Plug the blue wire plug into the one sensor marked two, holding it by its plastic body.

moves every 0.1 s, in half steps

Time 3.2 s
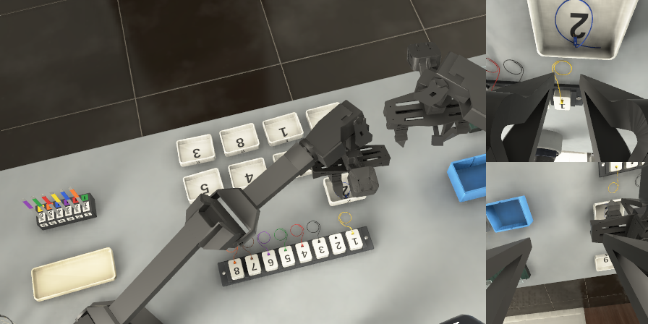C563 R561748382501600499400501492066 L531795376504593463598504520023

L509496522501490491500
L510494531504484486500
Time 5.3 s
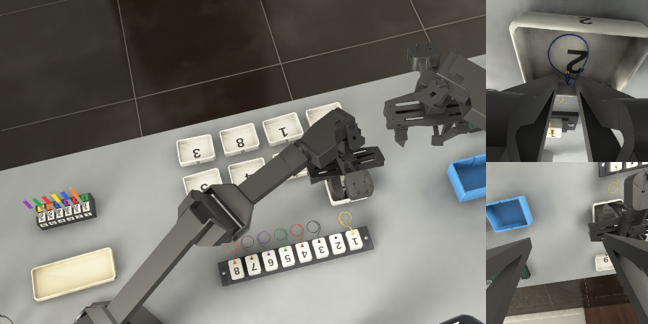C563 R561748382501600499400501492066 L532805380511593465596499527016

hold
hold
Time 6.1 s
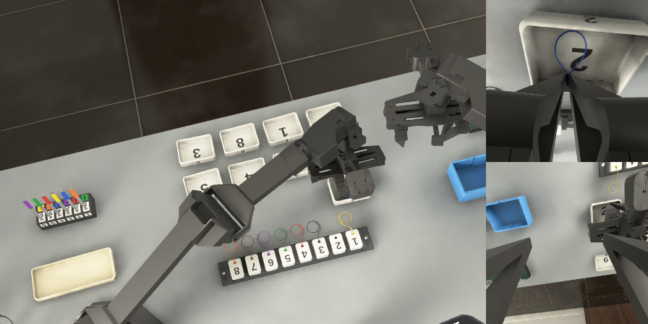C563 R561748382501600499400501492066 L532803380511593465597499526003

L503484522503500497500
L502490518
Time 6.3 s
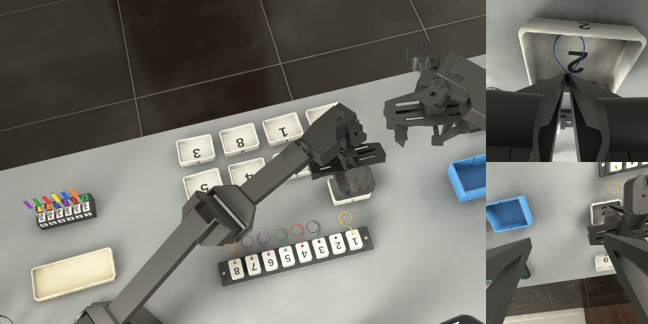C563 R561748382501600499400501492066 L532803381510593466597499526003

L502492512
L500492508503500497517
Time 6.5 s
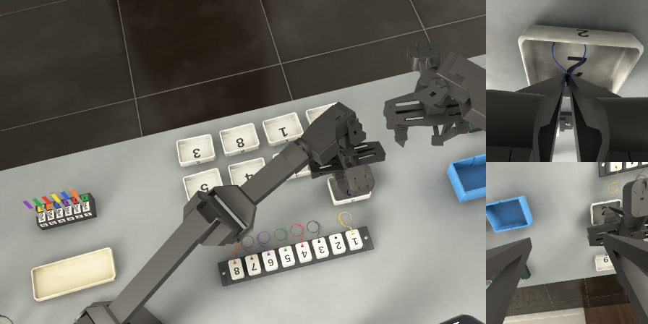C563 R561748382501600499400501492066 L532804382510593466597499526003

L500490508
hold
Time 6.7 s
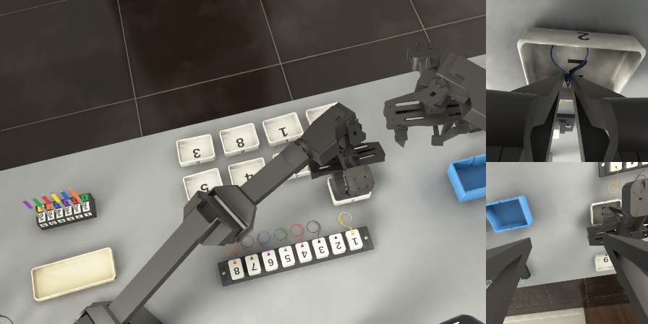C563 R561748382501600499400501492066 L532804382510593466597499526008

hold
L502480506
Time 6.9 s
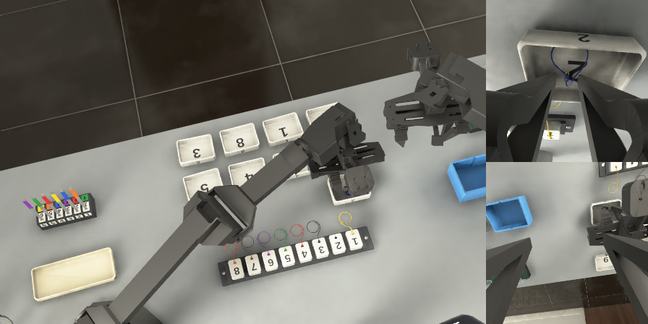C563 R561748382501600499400501492066 L532805382510593466597499526020

L508462504509500495500
L513444502517500493500
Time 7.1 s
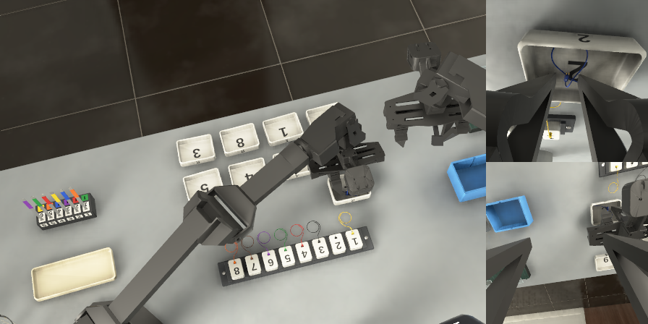C563 R561748382501600499400501492066 L532805382510593466597499526020

L515436502530500495500
L515432500542500500500
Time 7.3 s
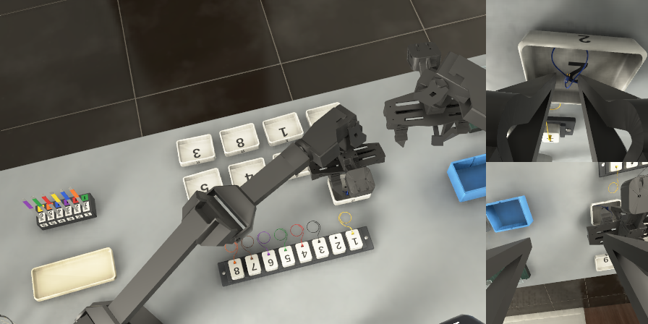C563 R561748382501600499400501492066 L532805382509595470597499526020

L514432498551502503500
L513434496553502502500
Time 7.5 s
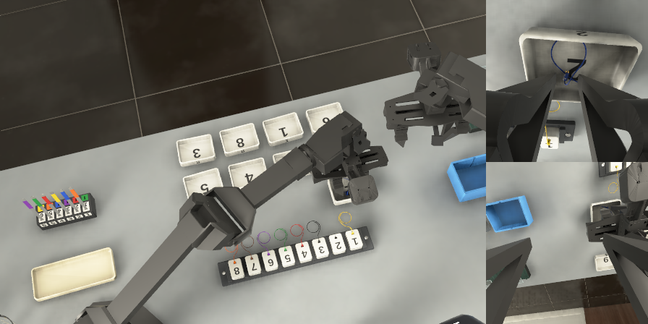C563 R561748382501600499400501492066 L532804382506598480597499526020

L512440498544502501500
L511444501532502496500
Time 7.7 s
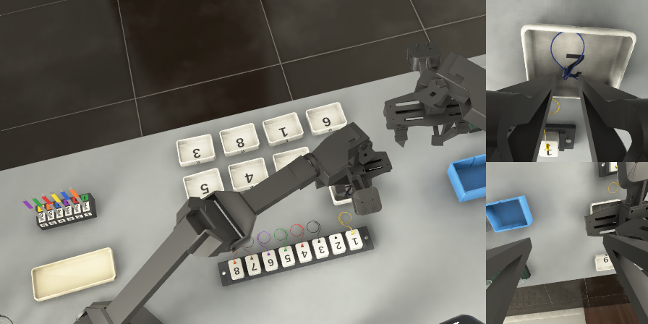C563 R561748382501600499400501492066 L533804381503600492597499525020

hold
L510444505514500491500
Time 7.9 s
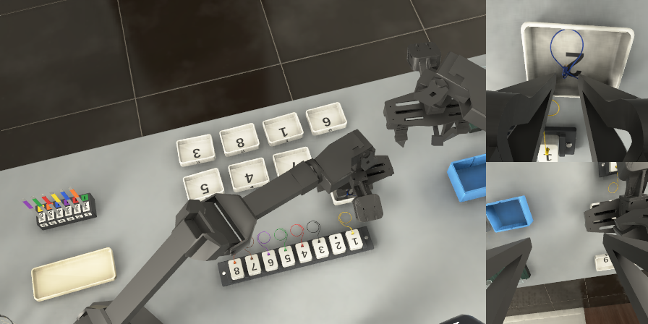C563 R561748382501600499400501492066 L533804381502600497597499524020

L510442505
hold
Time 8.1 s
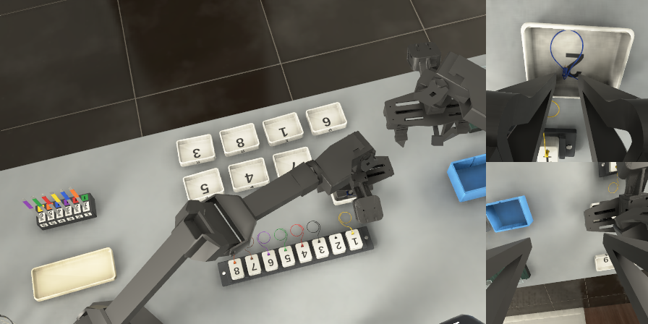C563 R561748382501600499400501492066 L533804381501600498597499524020

L510442505508500491500
L508444506
L507446508
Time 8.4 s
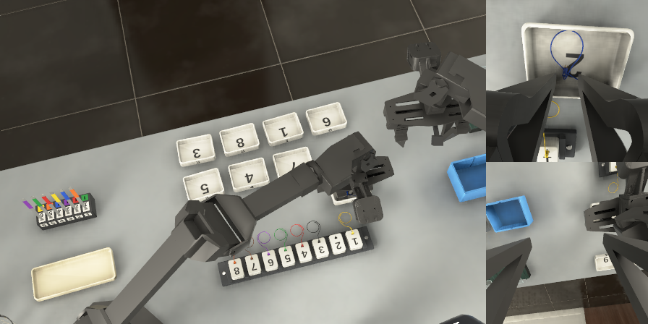C563 R561748382501600499400501492066 L532804381501600498597499524020

L505450509
L502456508506500492500
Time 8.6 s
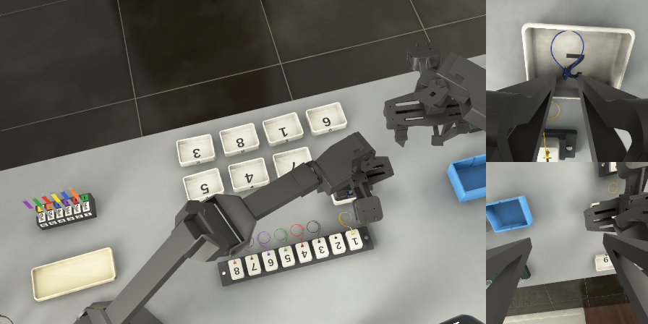C563 R561748382501600499400501492066 L532805381501600498597499524020

L500478506503500495500
L497496505501500497500
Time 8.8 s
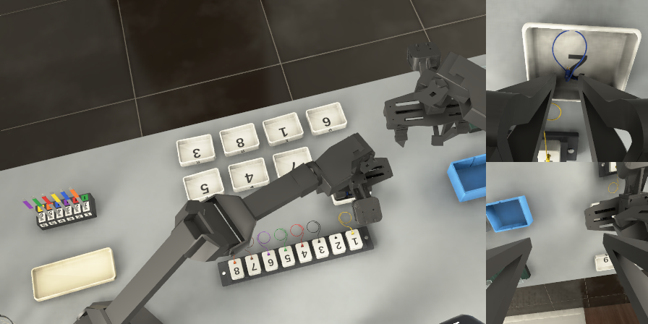C563 R561748382501600499400501492066 L532805381501600498597500524020

L497498505501500497500
L499496504501500497480
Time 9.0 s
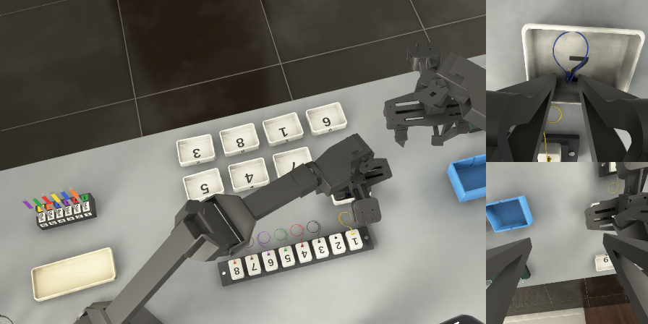C563 R561748382501600499400501492066 L532806381501600498597500524020

hold
hold
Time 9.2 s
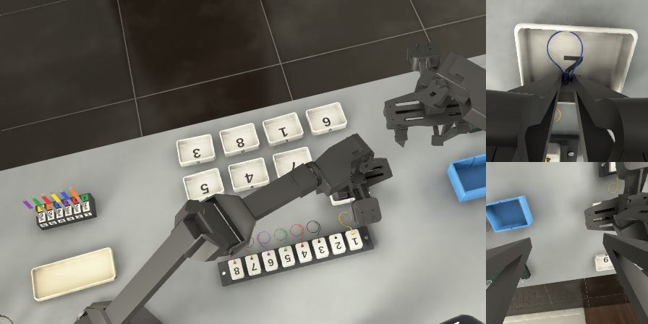C563 R561748382501600499400501492066 L532806381501600498597499524006

hold
hold
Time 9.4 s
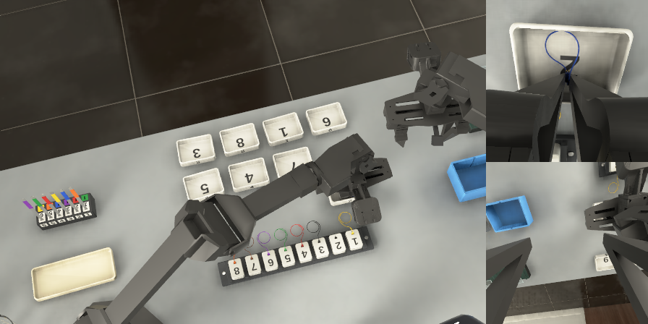C563 R561748382501600499400501492066 L532806381501600498597499524003

hold
hold
hold
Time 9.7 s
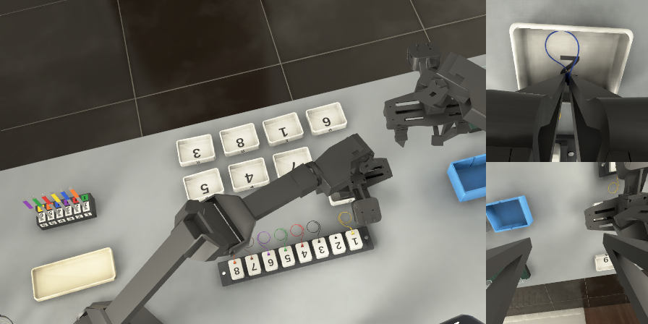C563 R561748382501600499400501492066 L532806381501600498597499524003

L504462507505500494513
L509438510508500491500
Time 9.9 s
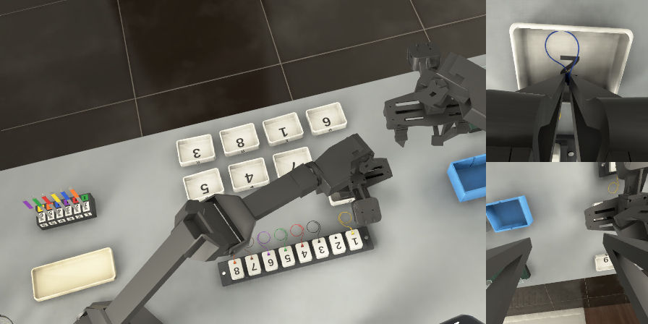C563 R561748382501600499400501492066 L532806381501600498597499524006

L510434512507500489500
L512432511
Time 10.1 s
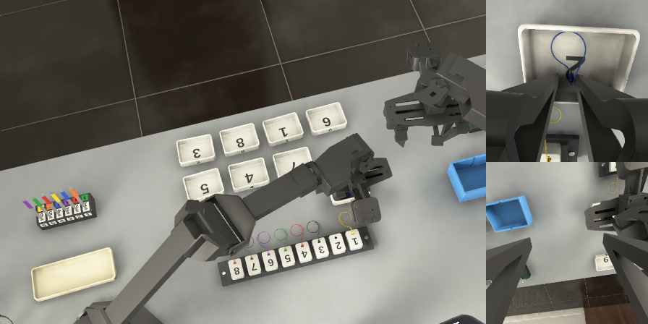C563 R561748382501600499400501492066 L532806381501600498597500524016

L513430508
L513426507
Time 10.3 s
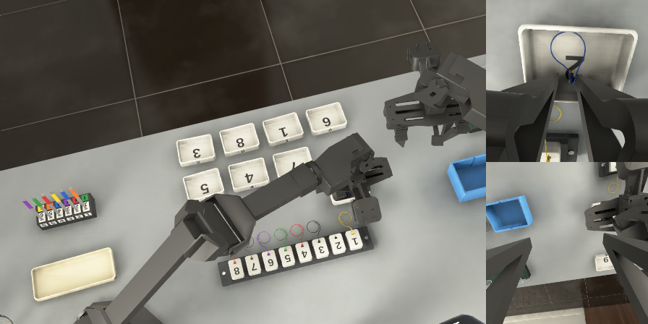C563 R561748382501600499400501492066 L532805382501600498597500524016

L513430502
L516434499
